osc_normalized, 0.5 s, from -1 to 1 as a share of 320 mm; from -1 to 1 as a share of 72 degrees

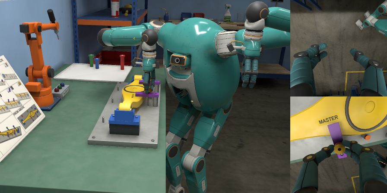R 381 39 903, -1 0 -100, -84 -55 1, 19, tips 0 -18 145, 12 17 146, -12 20 146. L 296 464 1033, 0 -1 -100, -76 -65 1, 59, tips 0 39 145, 12 -38 147, -12 -38 147. Base. Camera 1238 979 1330, -63 -70 -34, -75 66 3

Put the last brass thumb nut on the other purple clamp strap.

[-0.007, -0.003, -0.001, -0.004, -0.003, -0.807, 0.93, 0.000, 0.000, 0.000, 0.000, 0.000, 0.000, 0.000, 0.000, 0.000, 0.000, 0.000, 0.000, 0.000, 0.000, 0.000, 0.04, 0.000, 0.000, 0.000, 0.000, 0.000, 0.000, 0.000, 0.000, 0.000, 0.000, 0.000, 0.000]
